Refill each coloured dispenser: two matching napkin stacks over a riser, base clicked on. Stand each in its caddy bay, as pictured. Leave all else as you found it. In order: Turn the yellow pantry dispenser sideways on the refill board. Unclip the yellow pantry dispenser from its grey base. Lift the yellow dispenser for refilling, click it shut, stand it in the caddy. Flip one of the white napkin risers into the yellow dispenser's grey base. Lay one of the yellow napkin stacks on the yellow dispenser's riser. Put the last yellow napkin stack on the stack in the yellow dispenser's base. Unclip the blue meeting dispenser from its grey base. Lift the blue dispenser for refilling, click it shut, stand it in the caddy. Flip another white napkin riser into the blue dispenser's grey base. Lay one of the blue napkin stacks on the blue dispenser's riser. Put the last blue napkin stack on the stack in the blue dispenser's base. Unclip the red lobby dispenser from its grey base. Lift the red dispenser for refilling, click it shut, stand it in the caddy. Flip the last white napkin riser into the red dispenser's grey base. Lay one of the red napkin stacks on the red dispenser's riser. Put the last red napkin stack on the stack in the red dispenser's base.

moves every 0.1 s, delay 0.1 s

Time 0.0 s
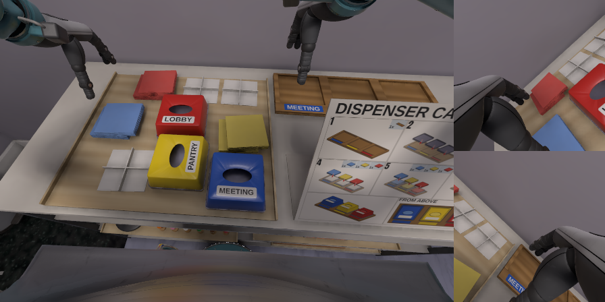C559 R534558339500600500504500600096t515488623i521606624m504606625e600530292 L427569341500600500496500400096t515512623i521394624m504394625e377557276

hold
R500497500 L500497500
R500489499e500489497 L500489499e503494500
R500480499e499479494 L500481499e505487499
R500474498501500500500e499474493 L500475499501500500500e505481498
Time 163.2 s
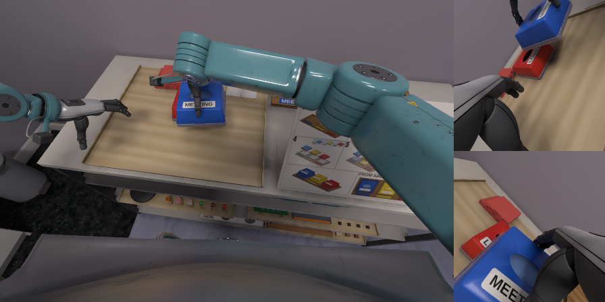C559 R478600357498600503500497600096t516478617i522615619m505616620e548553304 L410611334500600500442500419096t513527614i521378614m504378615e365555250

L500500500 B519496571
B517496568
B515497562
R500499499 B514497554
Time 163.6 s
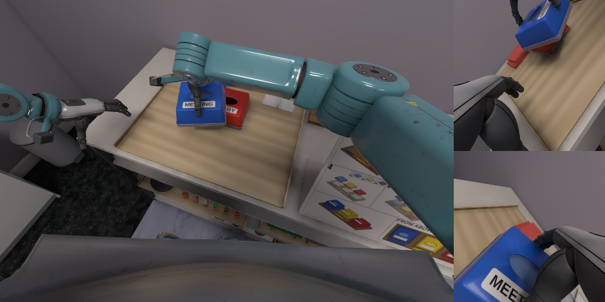C559 R478601357498600502500498600096t516478617i522615619m505616620e549553302 L410611334500600500442500419096t513527614i521378614m504378615e366555252

B512497544
B508498533
B505499521
B502500509
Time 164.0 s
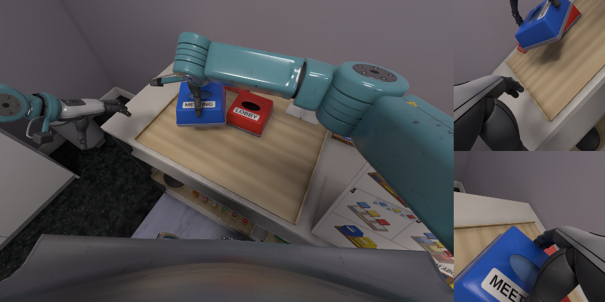C559 R478601357498600503500497600096t516478617i522615619m505616620e548553304 L410611334500600500442500419096t513527614i521378614m504378615e365555250

hold
hold
hold
hold
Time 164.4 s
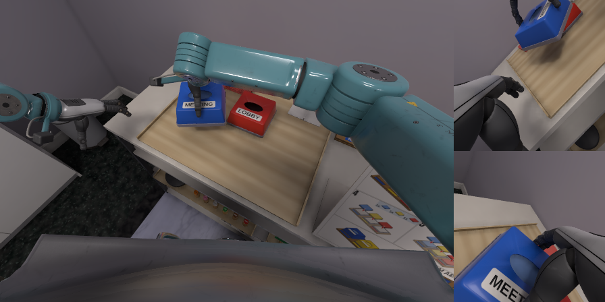C559 R478601357498600503500497600096t516478617i522615619m505616620e548553304 L410611334500600500442500419096t513527614i521378614m504378615e365555250

hold
Re501489502
Re501477505
Re499470505
Re498469503
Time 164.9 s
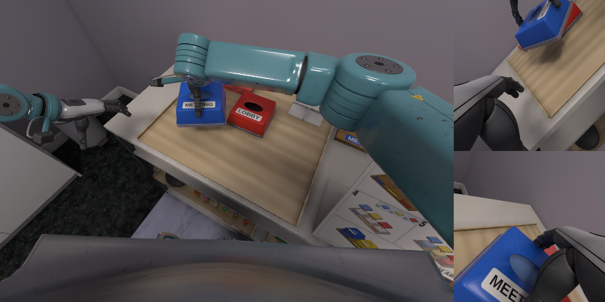C559 R478601357498600503500497600096t516478617i522615619m505616620e548545306 L410611334500600500442500419096t513527614i521378614m504378615e365555250

Re495469502
Re494469500
Re493470498
hold
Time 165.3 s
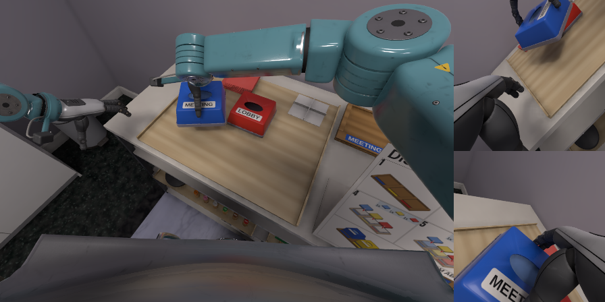C559 R478601357498600503500497600096t516478617i522615619m505616620e545532306 L410611334500600500442500419096t513527614i521378614m504378615e365555250

hold
hold
R504499500 L504500501t502500500m500501500
R524498502500502500500e524501503 L523500506500499500500t502496503i500506504m500506504
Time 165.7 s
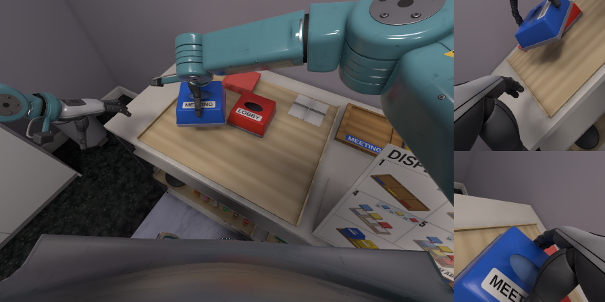C559 R478601357498600503500497600096t516478617i522615619m505616620e546531306 L410611334500600500442500419096t513527614i521378614m504378615e365555251

R546497504500505500500 L544501511t502489507i500512508m500512508
R558498506500506500500i499488504m499494501 L556500515500498500500t501489507i500512508m500511508
R559497505500506500500 L557499516500498500500t500492505i500512507m500512506
R558497504500506500500e547494495 L556499515500498500500t500496502i500513504m500512502
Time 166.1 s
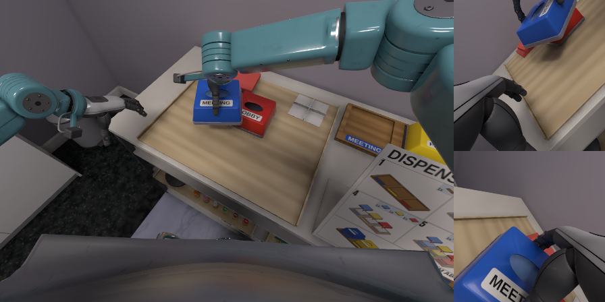C559 R497600359498600503506497600096t516478617i521616619m504616620e565531306 L428612339500600499444500417096t515517621i521390622m504390623e375571262

R558497504500506500500e547492491 L556500514501498500500t500494502i500512502m500512501
R558497505500505500500e543492489 L556500514501498500500t500490503i500509501m500512501
R558497505500505500500e543495486 L556500515500498500500t500489502i500509500m500513500
R558497505500506500500e539497485 L556500515500498500500i500513500m500512500
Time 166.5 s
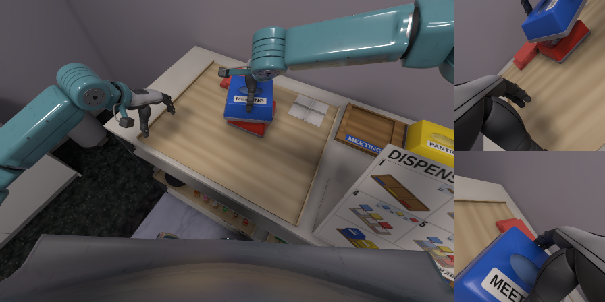C559 R522599361497600504514496599096t516478617i521616619m504616620e584528302 L452611345500600500446500416089t515509624i521404625m504405626e392581277

R557496505500506500500e537497483 L556500515501498500500t500493500i500512500m500510500
R557497505500506500500e537498480 L556500514501498500500t500491500i500505500m500505500
R558498504500506500500e533499480 L556500514500498500500t500488500i500503500m500503500
R558498503500506500500e532500478 L556500514500498500500t500499500
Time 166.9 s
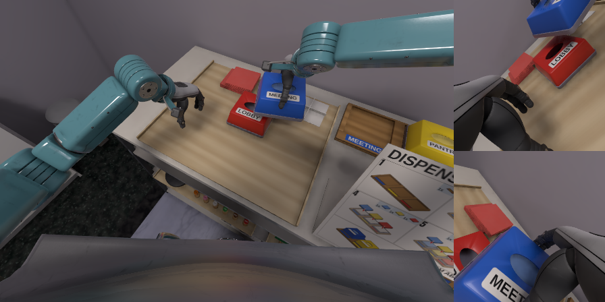C559 R546598363497600504523496597096t516478617i521616619m504616620e600527293 L476612351500600500449500414066t515497625i521416625m504417625e412584289

R558499502500506500500e530501477 L555500515501498500500t500497500i500505500m500503500
R558500500500506500500e528501476 L555500515501498500500t500497500i500501500m499500500
R558501499501506500500e526503476 L556500514i500499500
R558502497501506500500e524502475 L556501514501498499500t500499500m500499500
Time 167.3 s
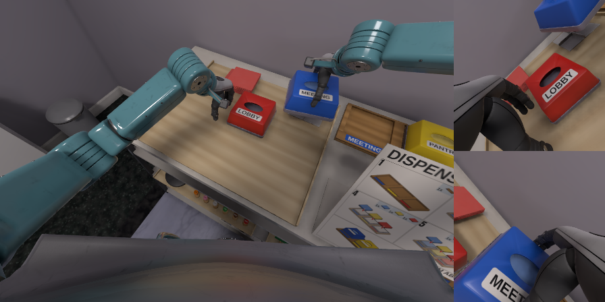C559 R568598364497600505530496595096t516478617i521616619m504616620e609528286 L497612357500600499451499413059t515493625i521420625m504419625e428583295

R558503496500507500500 L551501514t500497500i500502500m500501500
R557503495500507500500 L532499509501499500500t500498500i500499500m501500500
R557507493500506500500t498513505 L511500503t500497500i500501500m500501500
R556506492501506500500 Lt500499500i500499500m500499500
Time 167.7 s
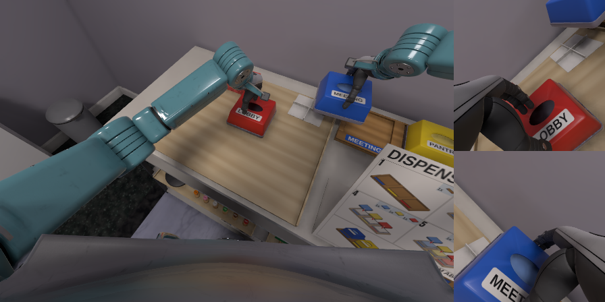C559 R596600361498600505541496591096t516478617i521615619m504616620e620531273 L517612362499600500453499412056t515490625i521419625m504418625e448577299

R556506492501507500500e513504479 L499500500500500499500
R557508491500507500500e510503483 Li500499500
R554511492500506500500t501515505m501495501e507505488
R540524494500504499500e503510495
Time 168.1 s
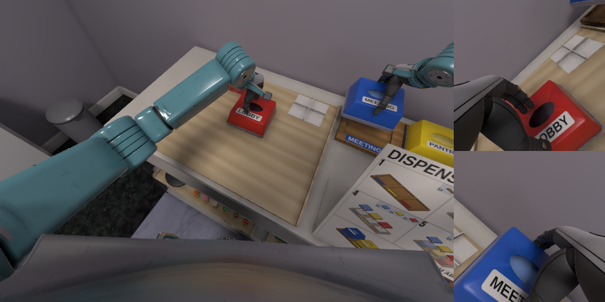C559 R617603358498600506548496588096t514477617i521615619m504616620e624532267 L518612362500600500453500412056t515489625i521418625m504417625e448577299

R524535496500503499500e498513505
R511526498
R503508500
R500500500501500500500
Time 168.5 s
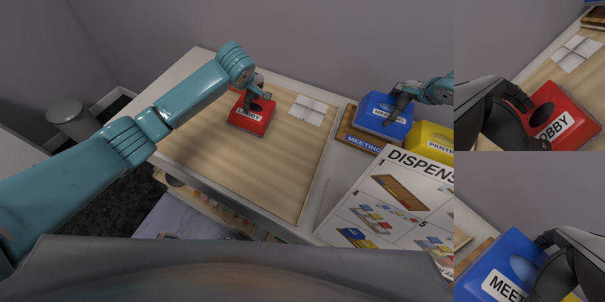C559 R630614356498600506552496585096t515477617i521615619m505616620e624536266 L518612362500600500453500412056t515489625i521418625m504417625e448577299

R499499500
hold
R501505502500500502500
R504517505499501505500t502514505m500494502
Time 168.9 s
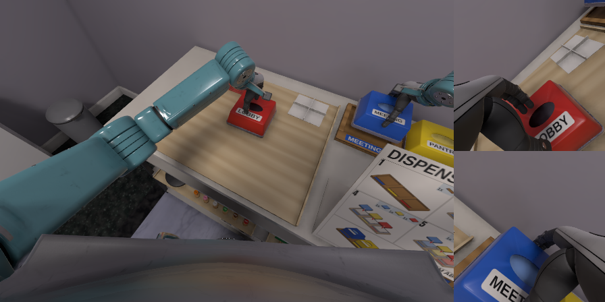C559 R630615357498600507552495585096t515477617i521615619m505616620e624537267 L518612362500600500453500412056t515489625i521418625m504417625e448577299

R504524506499501506500
R502521504
R502512501
R503504501500500500500
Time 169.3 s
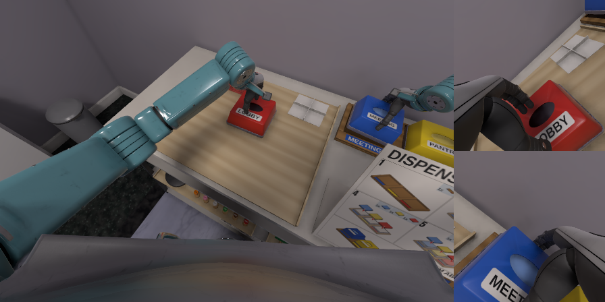C559 R631624358492600506553499585096t516477617i521615619m504615621e622541271 L518612362500600500453500412056t515489625i521418625m504417625e448577299

R502504500500500498500
R499507499501500495500t499515505m500495501
R497506499501500495500
R498502500
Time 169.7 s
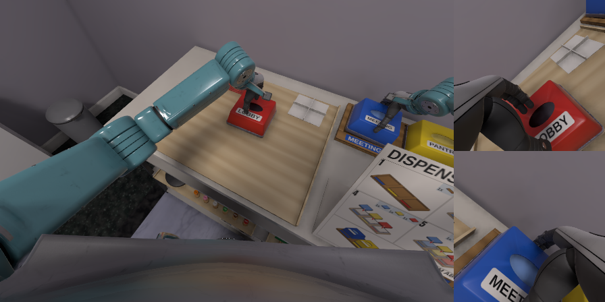C559 R631626358496600506553497585096t516477617i521615619m504615620e621542271 L518612362500600500453500412056t515489625i521418625m504417625e448577299

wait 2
R499501500t500508503i500494502m500497500
Rt501500500i501500500m501500500
Rt498499500i500501500m500501500
Rt502498498i500501499m500501499
Rt501497498i500501498m500502498
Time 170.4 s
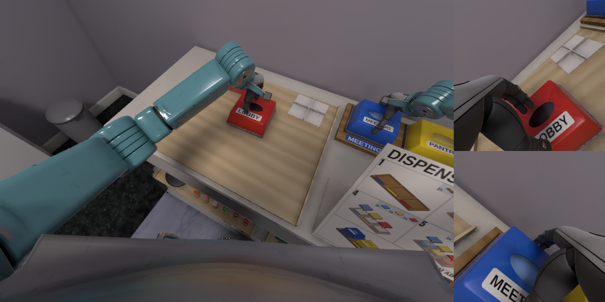C559 R631627358497600506553496585096t515476617i521617618m504617620e621542272 L518612362500600500453500412056t515489625i521418625m504417625e448577299

Rt502497498i500502498m500503498
Rt497492493i500509493m500508493
Rt499494494i500507494
Rt499497497i500505496
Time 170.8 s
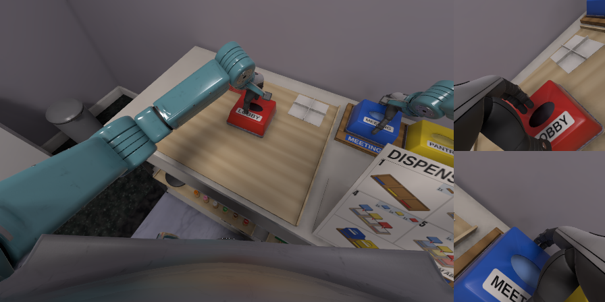C559 R631627358497600507553496585096t515469612i521623613m504623615e621542272 L518612362500600500453500412056t515489625i521418625m504417625e448577299

hold
hold
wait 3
R501500500
hold
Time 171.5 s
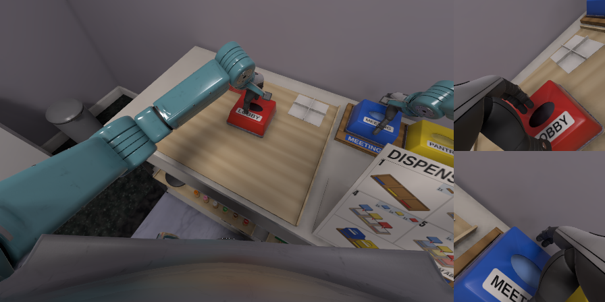C559 R631627358497600507553496585096t515468611i521626611m504626612e621542272 L518612362500600500453500412056t515489625i521418625m504417625e448577299

hold
hold
R500477500 L500517498495506503500e500493505
R498456500 L499533497491510505500e501488508
R490448500 L497540498493507504500e501493504
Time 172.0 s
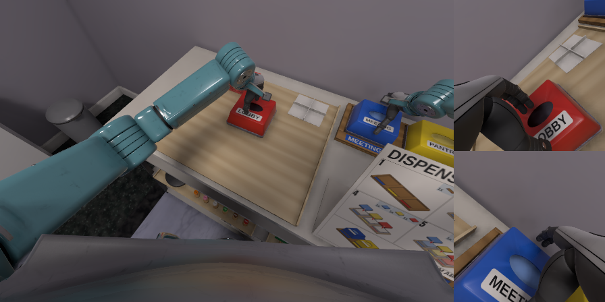C559 R631620358497600507553496585096t515468611i521626611m504626612e623538269 L518616361497600495448494415056t515489625i521418625m504417625e448575300

R479455500500500500500 L497539498e502503498
R463470501 L498534497e500506496
R450486502 L498527497e499504498
R443495503 L498516499500500500500
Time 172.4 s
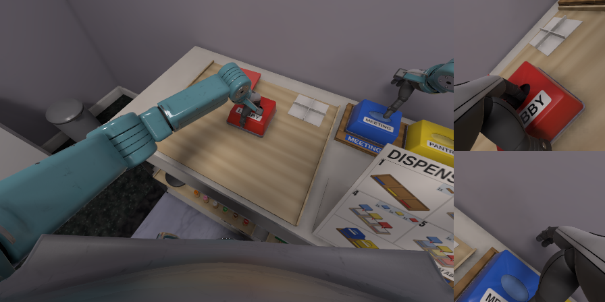C559 R619604359497600507553495585096t515468611i521626611m504626612e624533268 L516632360494599491445490417056t515489625i521418625m504418625e448576300

R446498503
R466500501
R488500500
hold
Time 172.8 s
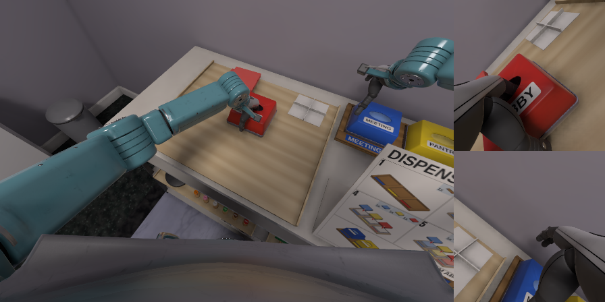C559 R602604359498600507553495585096t515468611i521626611m504626612e621533273 L516634360494599491445489417056t515489625i521418625m504417625e449576300

hold
R500500500
Lt499502500i500508500m500513500
Lm499512501
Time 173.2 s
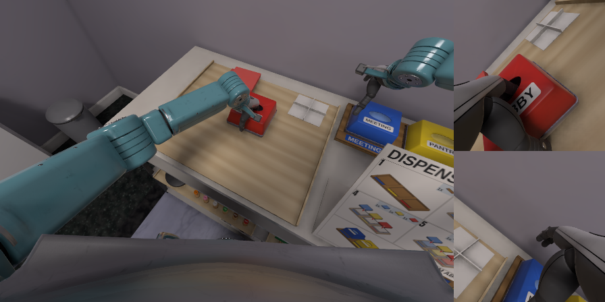C559 R601604359497600507553496585096t515468611i521626611m504626612e621533273 L516634360494599491445489417056t515489625i521418625m504418625e448576300

Lm500519494
Lm501518493
Li500501500m501518492
Lm501516490
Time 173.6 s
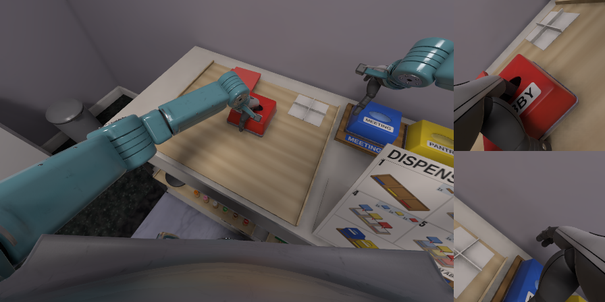C559 R601604359497600507553496585096t515468611i521626611m504626612e621533273 L516634360494599491445489417041t515491625i521426625m505444619e448576300

Lm501515489
Li500501500m500514488
Lm500512487
Lm500511486
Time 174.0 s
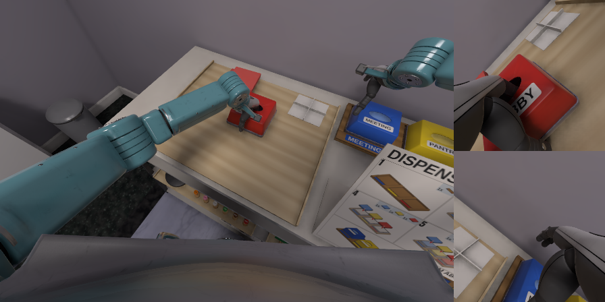C559 R601604359497600507553496585096t515468611i521626611m504626612e621533273 L516634360494599491445489417031t515491625i521426625m505463604e448576300

Lm500510486
Lm500508485
Lm500507485
Lt500499500m501503488
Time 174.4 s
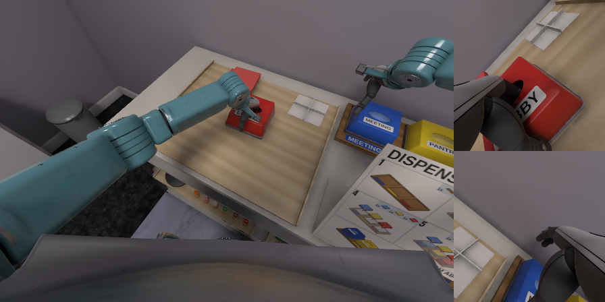C559 R601604359497600507553496585096t515468611i521626611m504626612e621533273 L516634360494599491445489417028t514492624i521427625m505473588e448576299

Lt501497500
Lt501494499i500499500
Lt501493499
Lt501493499
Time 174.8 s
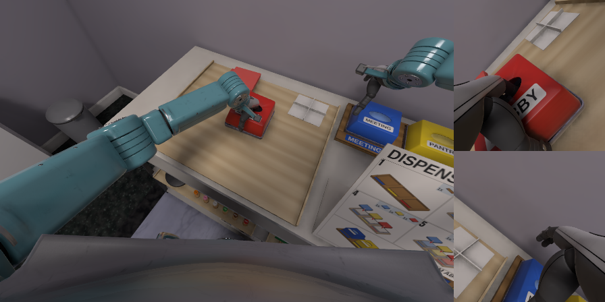C559 R601604359497600507553496585096t515468611i521626611m504626612e621533273 L516634360494599491445489417025t515490624i521426625m506474580e448576300

hold
Lt500497501
Lt499499501
Lt498509500i500494500m500499509
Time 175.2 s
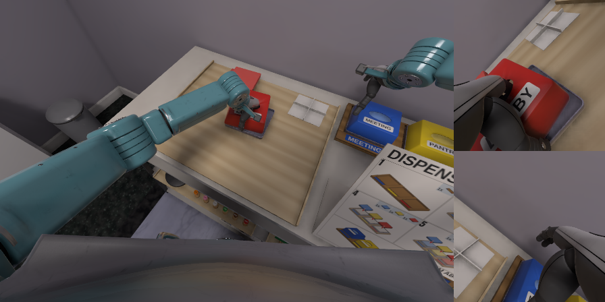C559 R601604359497600507553496585096t515468611i521626611m504626612e621533273 L516634360494599491445489417023t515488624i521426625m506474579e448576300

Lt498514499i500495500m500493515
L500501500t498512498m500493515
Lt500502499m499491514
Lt501496500m499489514
